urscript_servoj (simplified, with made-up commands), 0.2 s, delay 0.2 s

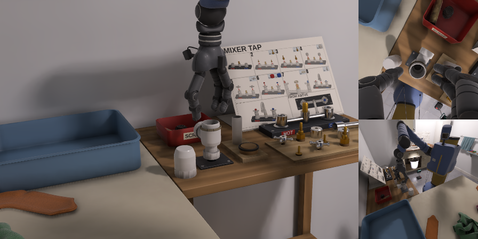R joints 130 14 -120 88 -71 35 -118, 828 -12 156, 6 1 -100, 15 -99 0, 72, tips 0 -48 176, 15 46 178, -15 46 178. Torso joints 444. Base. Camera -66 778 513, 75 -58 -31, -62 -78 -5
servoj([2.2671, 0.2490, -2.0903, 1.5406, -1.2335, 0.6180, -2.0519])
rq_move(135)
set_thumb([0.000, -0.048, 0.176])
set_index([0.015, 0.046, 0.178])
set_middle([-0.015, 0.046, 0.178])
set_torso([0.444])
set_base([0.000, 0.000, 0.0000])

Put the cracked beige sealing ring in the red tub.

servoj([2.2737, 0.2238, -2.1170, 1.5139, -1.2481, 0.6937, -2.0766])
rq_move(134)
set_index([0.015, 0.047, 0.178])
set_torso([0.443])
set_base([0.000, 0.000, 0.0001])
